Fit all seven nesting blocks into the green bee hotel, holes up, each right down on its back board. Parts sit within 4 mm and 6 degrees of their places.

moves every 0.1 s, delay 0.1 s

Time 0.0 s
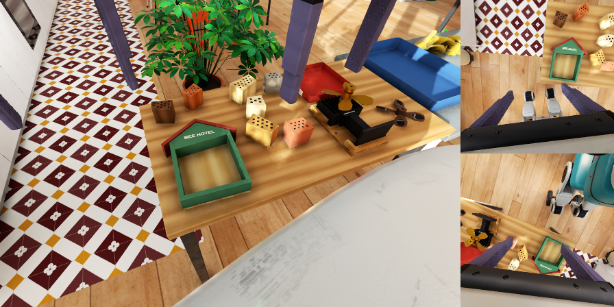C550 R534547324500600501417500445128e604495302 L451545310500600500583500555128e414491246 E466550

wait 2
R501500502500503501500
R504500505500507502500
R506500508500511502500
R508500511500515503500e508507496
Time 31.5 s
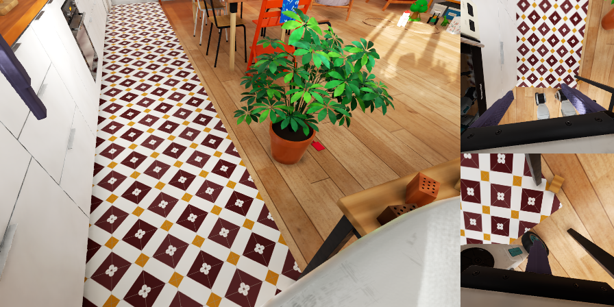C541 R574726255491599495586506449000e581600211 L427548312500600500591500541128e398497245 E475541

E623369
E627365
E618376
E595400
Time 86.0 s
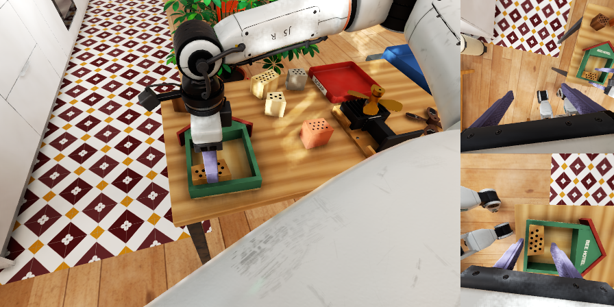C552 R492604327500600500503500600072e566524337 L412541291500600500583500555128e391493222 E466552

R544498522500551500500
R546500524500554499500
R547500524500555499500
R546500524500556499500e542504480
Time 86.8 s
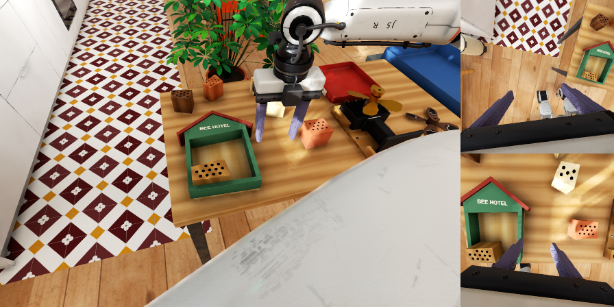C552 R533604348499600499599501488072e602529320 L412541291500600500583500555128e391493222 E466552

R546500523500555498500e523508479
R546501524500555498500e519507481
R545501524501553499500
R540502521501547499500
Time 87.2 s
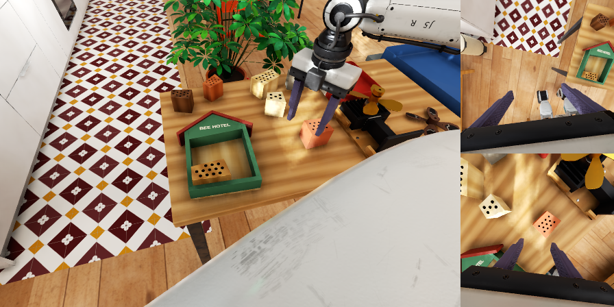C552 R553604358499600500558500418072e612533310 L412541291500600500583500555128e391493222 E466552

R532504516500538499500
R518505509500523499500
R506504504
R501501501500501499500
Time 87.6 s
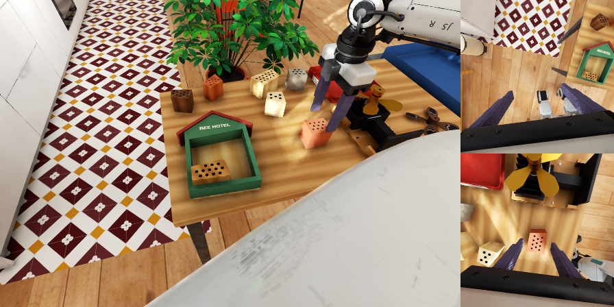C552 R562606363500600500524500403072e614534308 L412541291500600500583500555128e391493222 E466552

R500500500
hold
hold
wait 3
R500503500
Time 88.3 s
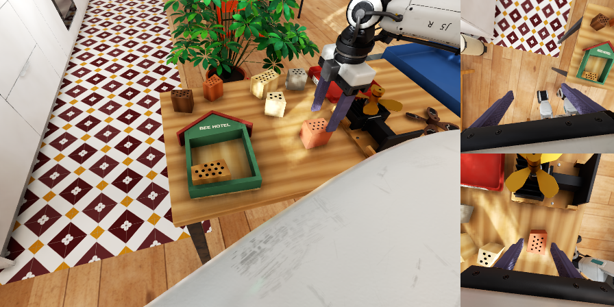C552 R562606363500600500524499403072e614534308 L412541291500600500583500555128e391493222 E466552

R501508499
R501515499
R501519500501501500500
R500516501
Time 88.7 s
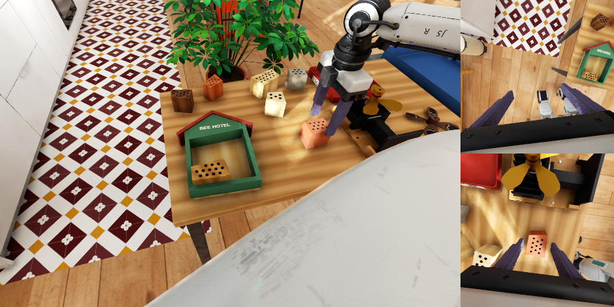C552 R563611362500600500523500403072e613534308 L412541291500600500583500555128e391493222 E466552

R500510499500500501500
R500504500
hold
hold
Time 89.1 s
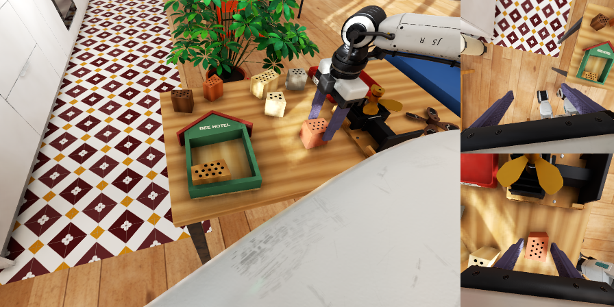C552 R563614362500600500523500403072e614534308 L412541291500600500583500555128e391493222 E466552

R500500500500500500460
R500500500500500500460
R500500500500500500460
R500500500500500500460
R500500499500500500490
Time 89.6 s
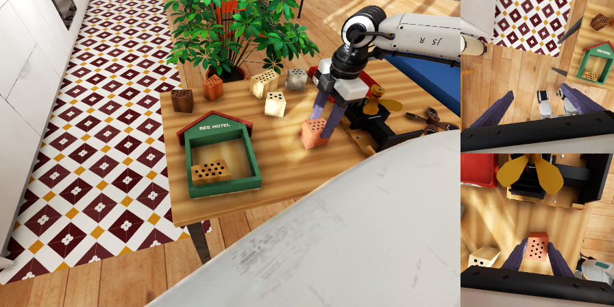C552 R563614362500600500523500403054e614534308 L412541291500600500583500555128e391493222 E466552

R500500499500500500490
R500498500500500500490
R500490500
R498476500500498500500
R491457496500488500500
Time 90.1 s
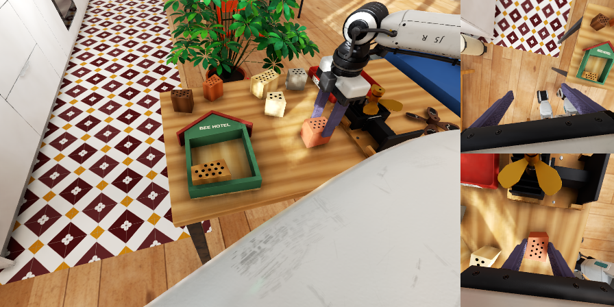C552 R562610362500600500524500403054e614534308 L412541291500600500583500555128e391493222 E466552

R483444491500475500500
R474456485500461500500
R467477482500449500500
R464491480500444500500
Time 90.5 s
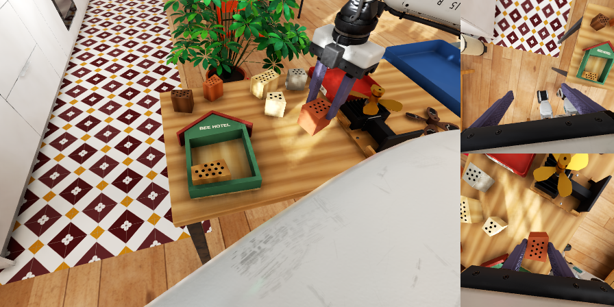C552 R552592356500600500572500431054e611532311 L412541291500600500583500555128e391493222 E466552

R463497479500444501500e486491513
R463499479499444501500e484490515
R463499479499443501500e483491516
R464499479500443501500e480490516
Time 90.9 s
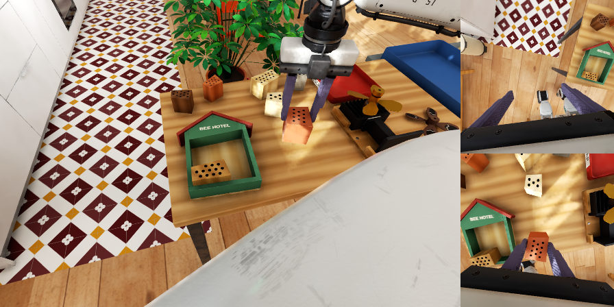C552 R536592347500600500599500510054e604528318 L412541291500600500583500555128e391493222 E466552

R464499479500444501500
R464499480500444501500
R463499479499443500500
R463499479499443500500
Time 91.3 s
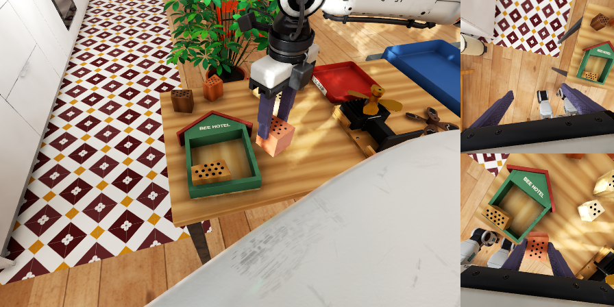C552 R519592338501600500556499583054e593524326 L412541291500600500583500555128e391493222 E466552

R464500480499445501500e468493516
R469502482499451501500e473492512
R475504485500460501500
R485505491500476501500
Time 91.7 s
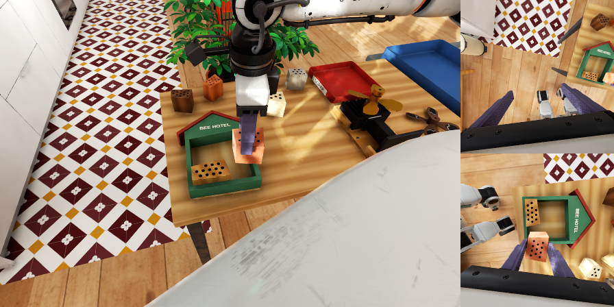C552 R506593330500600500486500599054e581521332 L412541291500600500583500555128e392493222 E466552

R494504497500491500500
R499501500500498500500
hold
R501499500
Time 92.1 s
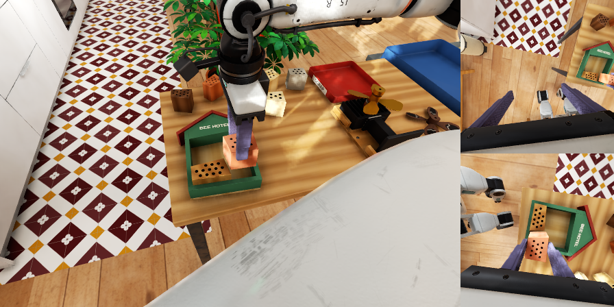C552 R504594330500600500477500597054e579522333 L412541291500600500583500555128e392493222 E466552

hold
hold
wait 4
R500502500
R500506499500499500500
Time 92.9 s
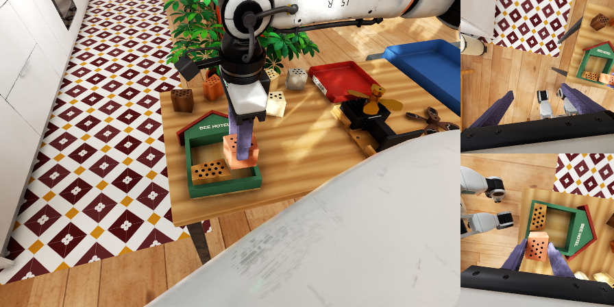C552 R504594330500600500478500597054e579522333 L412541291500600500583500555128e391493222 E466552

R500512499
R499515500
R499518500
R500519499
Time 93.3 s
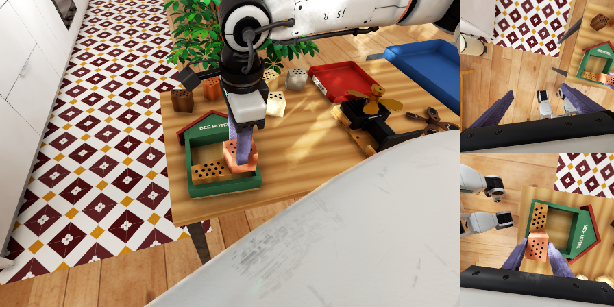C552 R504600329500600500477500597054e578525333 L412541291500600500583500555128e391493222 E466552

R501519498
R501517497
R501515497
R501512498
